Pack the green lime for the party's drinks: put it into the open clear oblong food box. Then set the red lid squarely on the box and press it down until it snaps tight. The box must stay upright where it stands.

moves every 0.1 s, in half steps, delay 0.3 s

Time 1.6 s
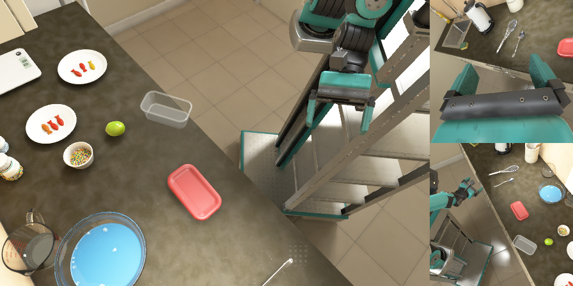C561 R570614327480540411411532534094e591537423

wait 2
R494502498500502497500
R487504494499506492500
R478508490500512487500
R467510486499516482500
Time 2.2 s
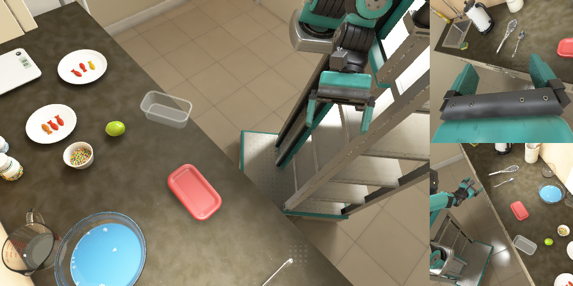C561 R569615327480540411412532535094e591537422

R457512483498520478500
R448516481497526472500
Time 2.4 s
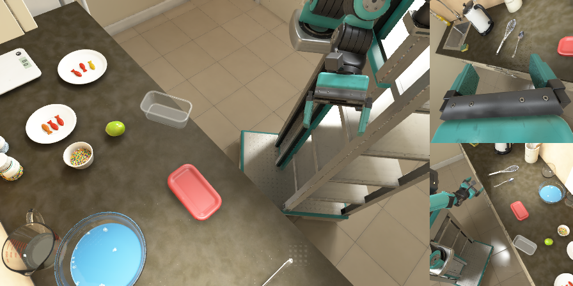C561 R567615326478541412415537538094e590537421

R439520480495530468500
R428522481493536464500
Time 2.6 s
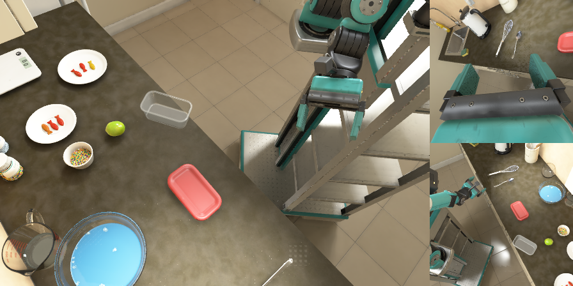C561 R562617324475542413422544544094e589538419

R420526482493540461500
R413528484490542458500
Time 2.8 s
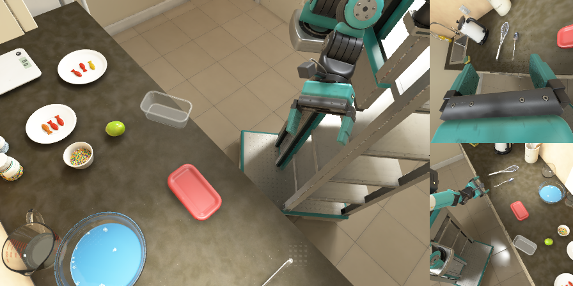C561 R556619322471544415433554551094e587540415

R402534488488548454500
R398536493485552455500
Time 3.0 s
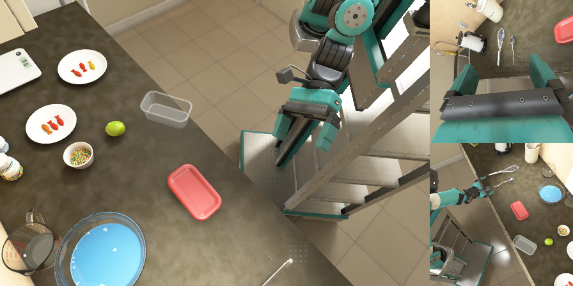C561 R547622319465547419450564558094e584542411

R394540497482556455500
R387544504479560452500
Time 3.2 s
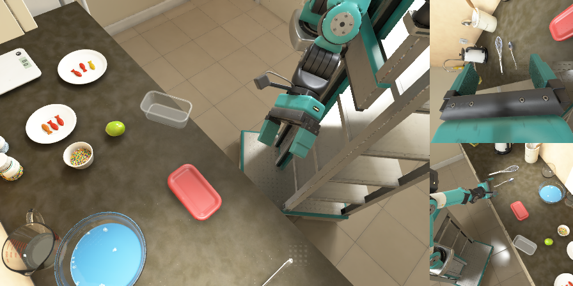C561 R536626318459550423474574562094e579546407

R380548512475562452500
R380550519472566452500
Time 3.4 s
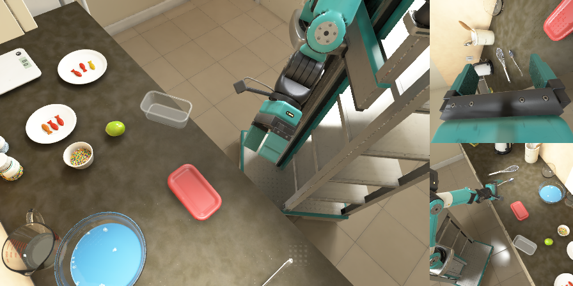C561 R525630318453553429500580560094e575550403

R381552527469568455500
R384554535467568458500
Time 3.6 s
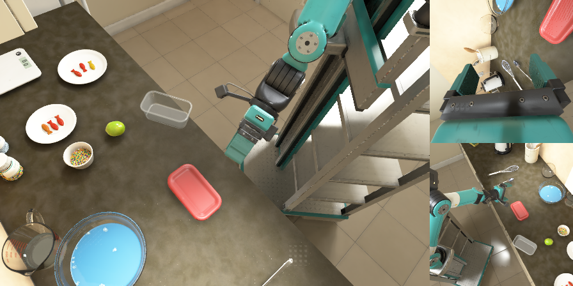C561 R511635319447556436528583549094e568554399

R385556544466570460500
R391554549466570462500
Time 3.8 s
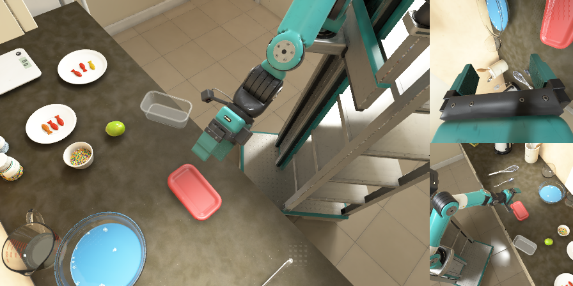C561 R498641321442559444553580529094e562560396

R395556554465570467500
R398558559463570470500
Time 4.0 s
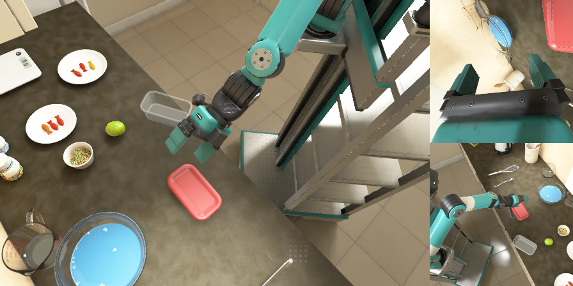C561 R486647326437561452569572502094e556566395

R407554564463568476500
R418552567465566477500
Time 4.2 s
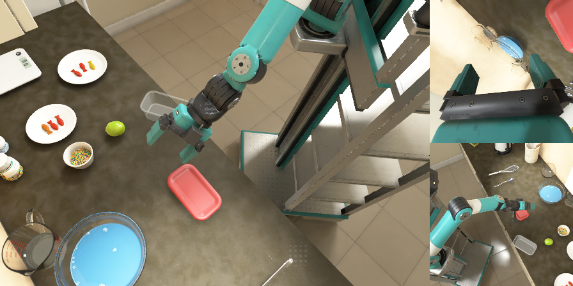C561 R474653332434564461575561474094e549572394

R425552568465564480500
R433548564467558484500
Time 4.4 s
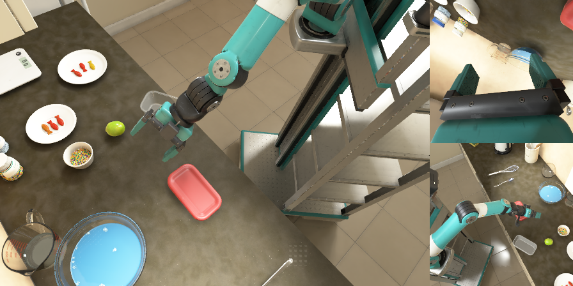C561 R464659339431566469570549448094e544578394

R441544563470554486500
R450538560475550490500
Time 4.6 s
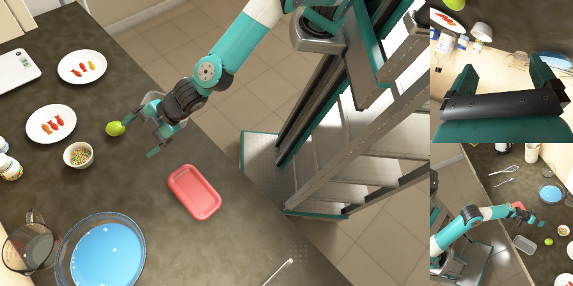C561 R455665347430568477558535426094e539584395

R459536554475544493500
R466532549478538495500
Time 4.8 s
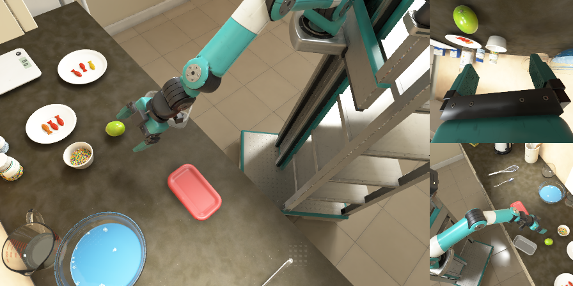C561 R448670354430570484542522412094e535589397

R473524540483532496500
R479520532485526496500
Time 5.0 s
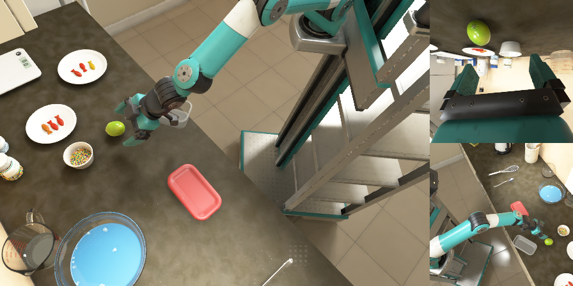C561 R444674360430571490527512404094e532594398

R486514524490518497500
R490510515496512499500
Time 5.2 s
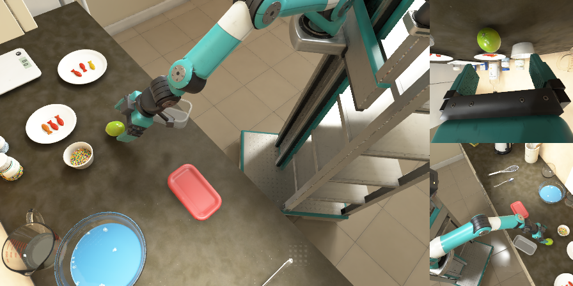C561 R441677364430571493515505401094e530597399

hold
R500500500
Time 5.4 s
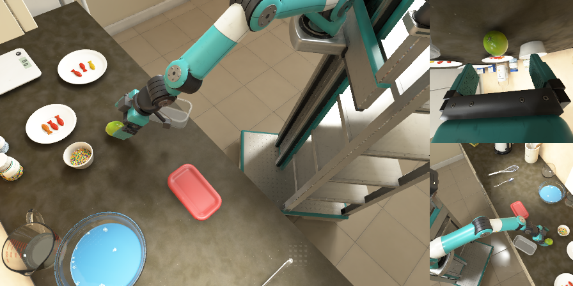C561 R439679367431572496507501400094e528598400

hold
hold
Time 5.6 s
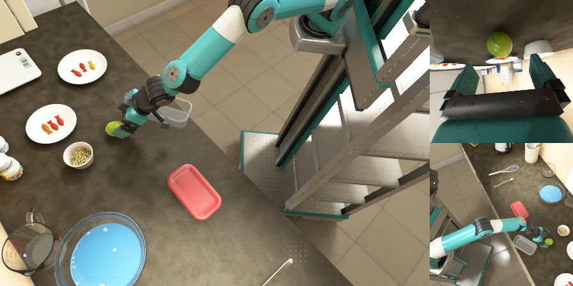C561 R438679368430572497505500400094e528599400

R500502500498500499485
R490516500
R478532498500500500480
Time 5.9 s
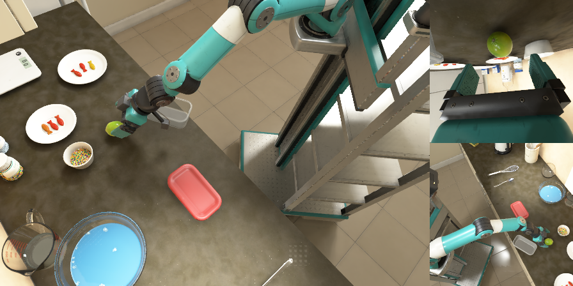C561 R438679368430572497505500400094e528599400

R470546499
R468546498
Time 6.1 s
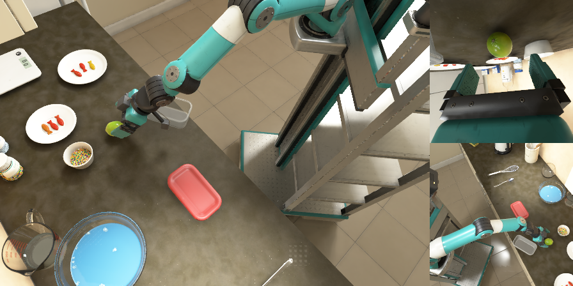C561 R437681368431572496505500400079e527601400

R473540499
R480528497
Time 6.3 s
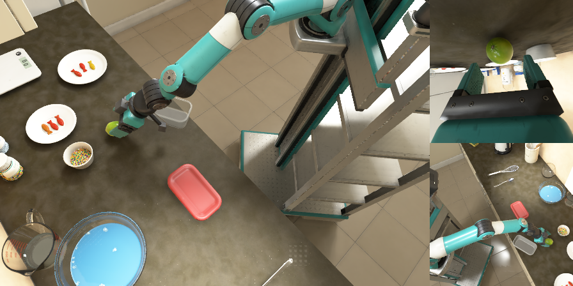C561 R434686368431572497505500400074e526608400

R488514498
R497504500500500500497
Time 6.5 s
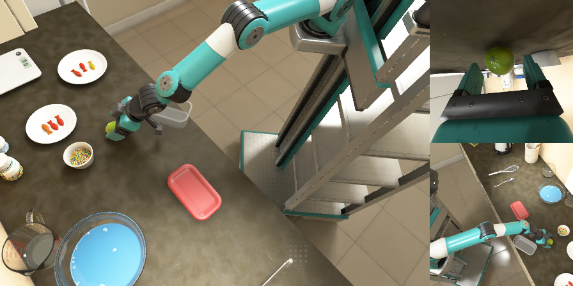C561 R431690367431572497505500400074e525616401

hold
R500500500500500500460
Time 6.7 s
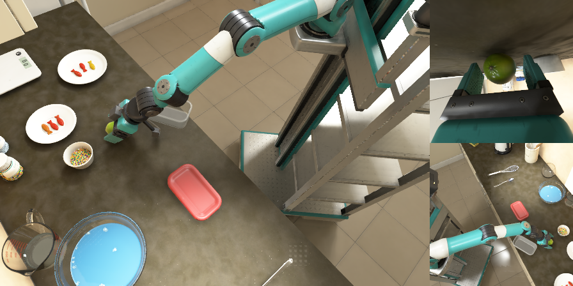C561 R430692367431572497505500400074e525620401

R500500500500500500460
R500500500500500500460
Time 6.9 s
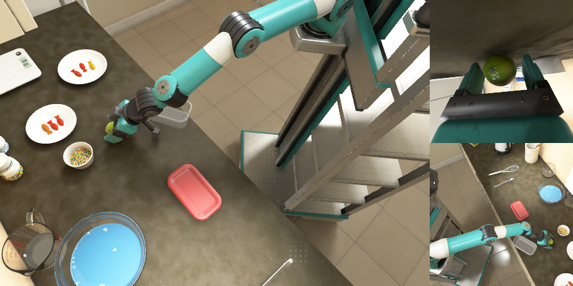C561 R430692367431572497505500400071e525620401

R500502500500500500490
R500502500500500500490
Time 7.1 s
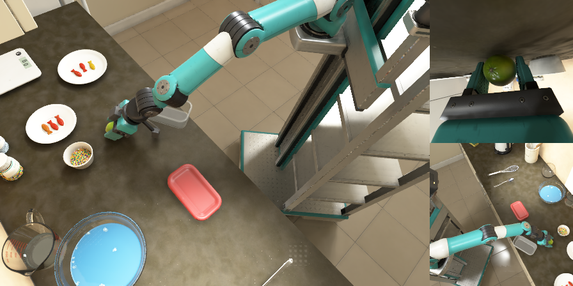C561 R430692367431572497505500400042e525620401

R500500500500500500490
hold
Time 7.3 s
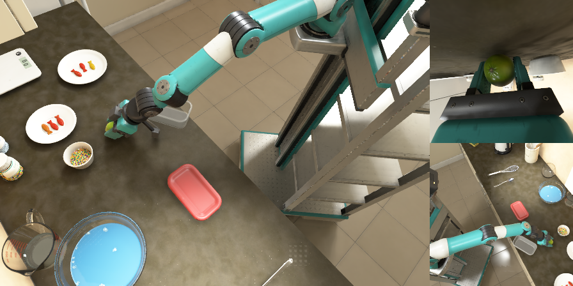C561 R430692367431572497505500400042e524621401

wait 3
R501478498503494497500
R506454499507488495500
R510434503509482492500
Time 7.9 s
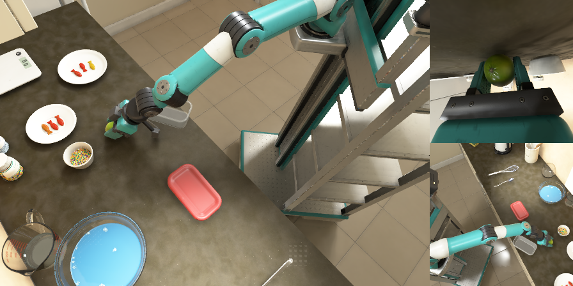C561 R430692367431572497505500400042e524620401

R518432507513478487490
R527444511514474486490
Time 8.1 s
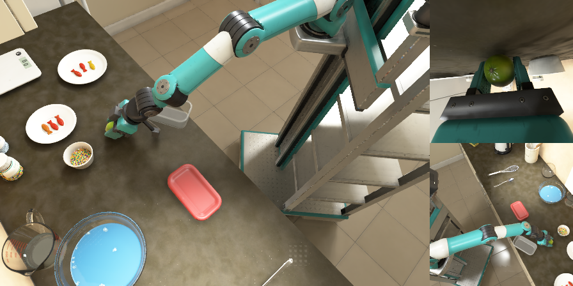C561 R430689367432573496508501400042e524615402

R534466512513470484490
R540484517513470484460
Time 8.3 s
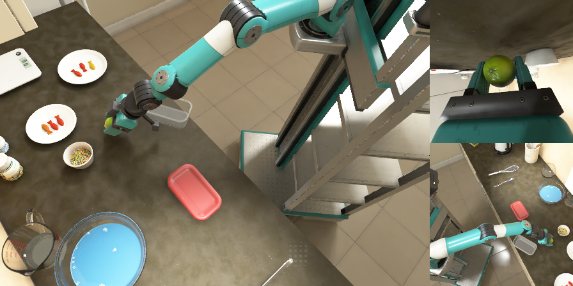C561 R431682368435575494515505401048e524606403

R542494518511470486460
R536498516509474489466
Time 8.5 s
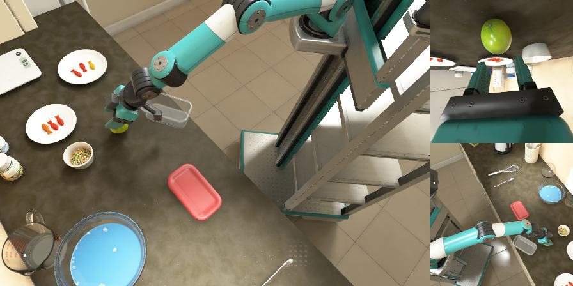C561 R435677369440579491526509404047e525598406

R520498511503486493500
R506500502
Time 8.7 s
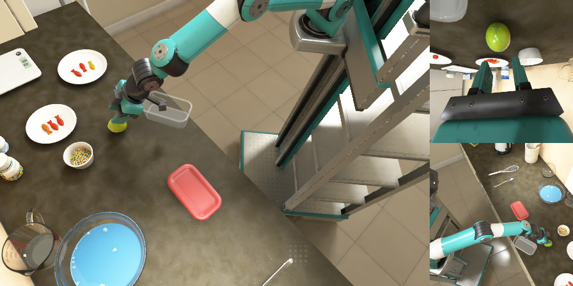C561 R439675371445583488537512408023e525592408

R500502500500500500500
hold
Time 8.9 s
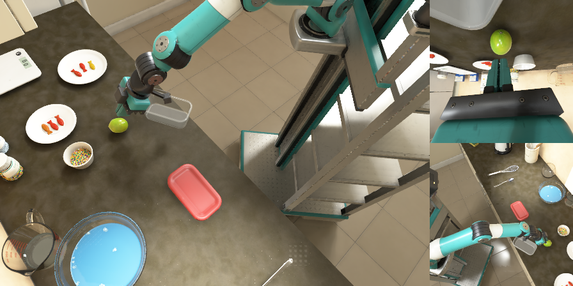C561 R443675372449585486546513412000e526589410

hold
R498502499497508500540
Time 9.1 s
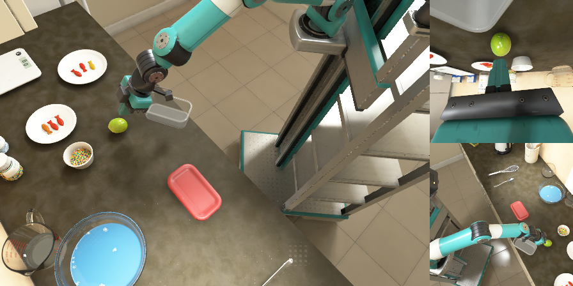C561 R443675372450585486546512412000e526589410

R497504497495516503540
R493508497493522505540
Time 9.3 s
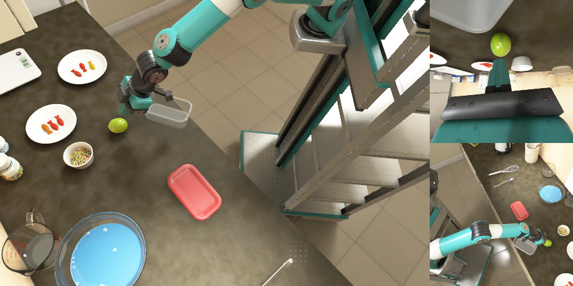C561 R443675372450585486546512412000e526589409

R491508495491528505540
R491510495489532504500
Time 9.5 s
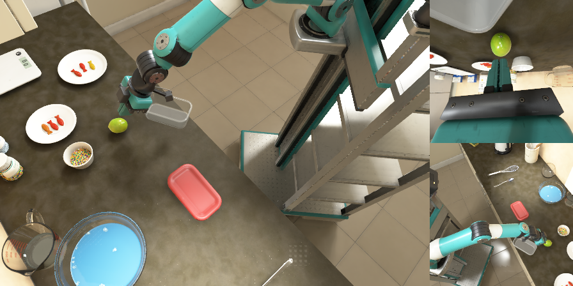C561 R443675372449585486542511410023e526590409

R490514497489532504500
R487518497491530505500
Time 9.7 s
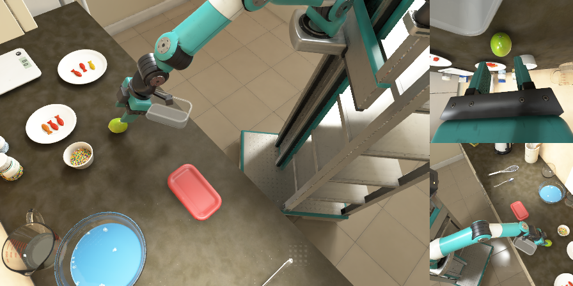C561 R442676372446583489534509406063e526592407

R485520496492526507500
R483528496493520505500
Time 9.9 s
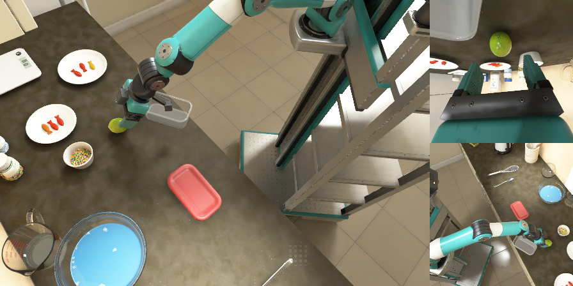C561 R441677371444582492521506402074e526595405

R480534499496512502497
R480538499
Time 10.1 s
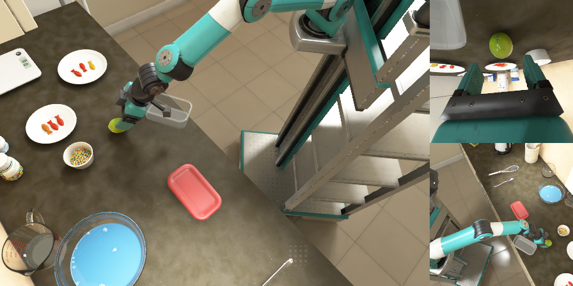C561 R439679371441581496511502401074e526599403

R480538499
R480536499
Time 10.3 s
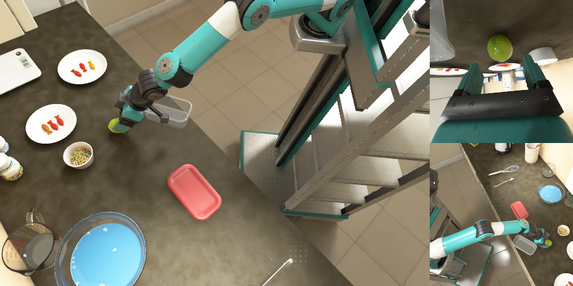C561 R437683371440580498504500400073e525604403

R483532499
R492518501
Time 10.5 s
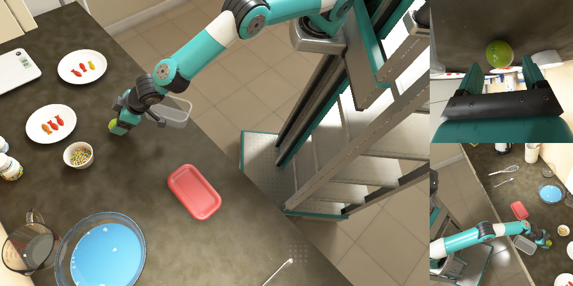C561 R435687371440580498503500400071e524611403

hold
hold
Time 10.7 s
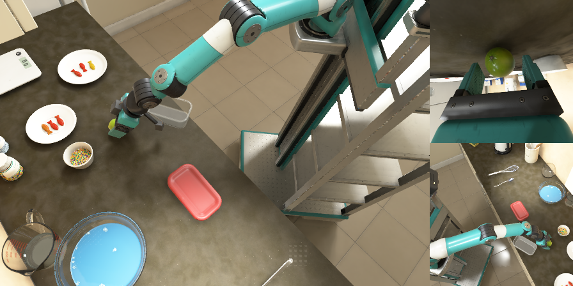C561 R433691370440580498503500400071e523617403

R498500499500500500460
R498500499500500500460
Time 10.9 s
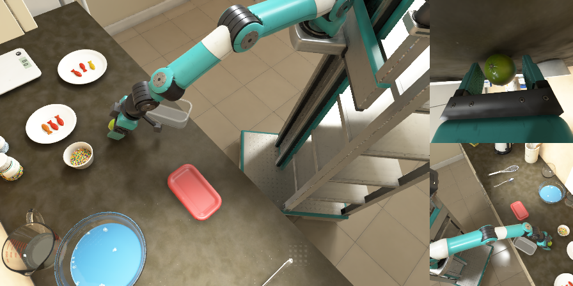C561 R432693371440580498503500400071e523618403

R500500500500500500460
R500500500500500500460
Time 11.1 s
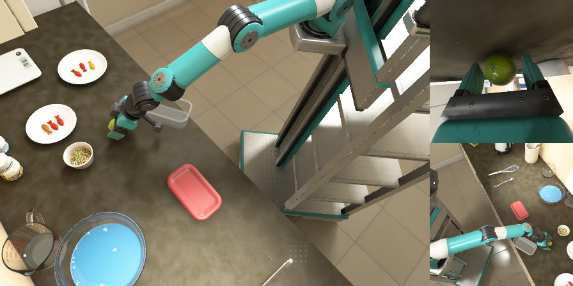C561 R432692371440580498503500400071e523618403

R500500500500500500490
R500500500500500500490
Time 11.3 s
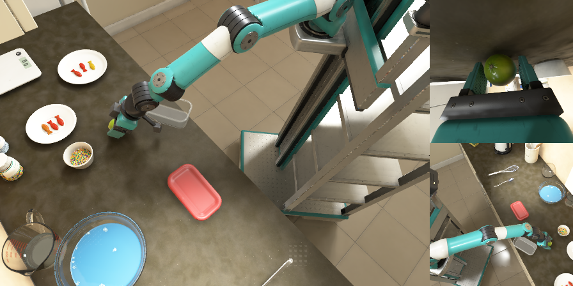C561 R432693370440580498503500400043e523618403

R500500500500500500490
hold
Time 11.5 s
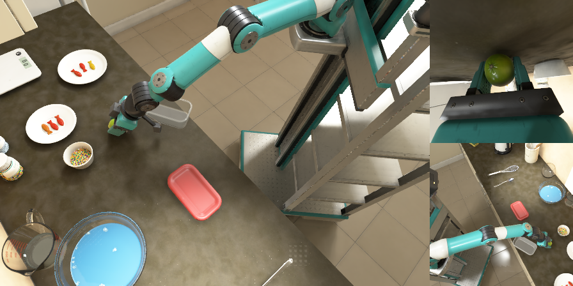C561 R432693371440580498503500400041e523618403

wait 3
R501474498500494500500
R504448498501488498500
R512430502504478495500
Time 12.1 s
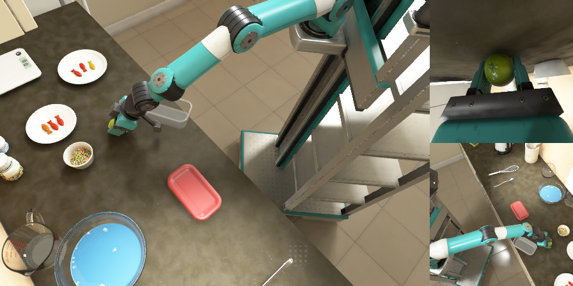C561 R432693371440580498503500400041e523618403

R521430506505470494500
R532444511505464494500
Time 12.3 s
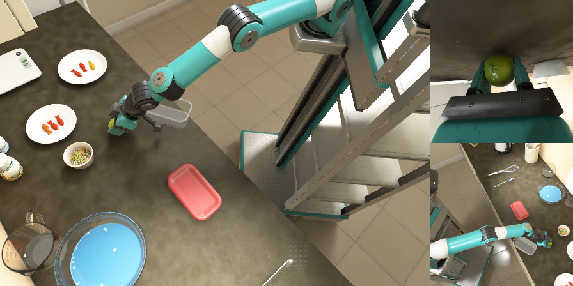C561 R432689370440580496506500400041e523612404

R538470513505464491500
R544484515505462491500
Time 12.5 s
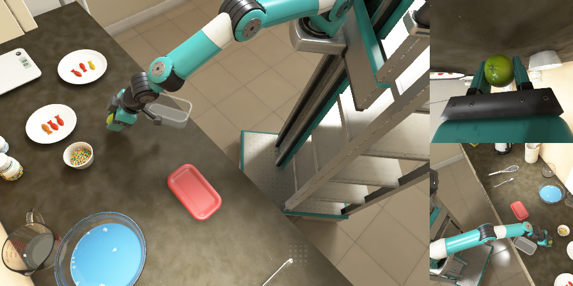C561 R434681371442581492516502401041e524601406

R547492518506462492500
R547498518505464494500
